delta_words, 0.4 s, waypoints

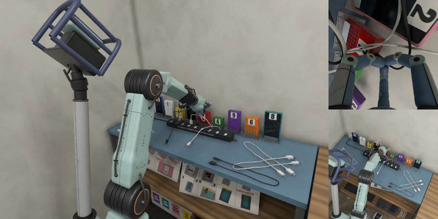R 195 413 1075, 48 58 66, 43 -81 40, 1, tips 0 -5 130, 8 5 134, -8 7 133. Base. Camera 527, -4 34 94, 99 11 0

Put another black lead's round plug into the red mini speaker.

R right 1 away 2 tipnear 1 tipleft 1 close 1t500503497i485490488m515490489 B500500500
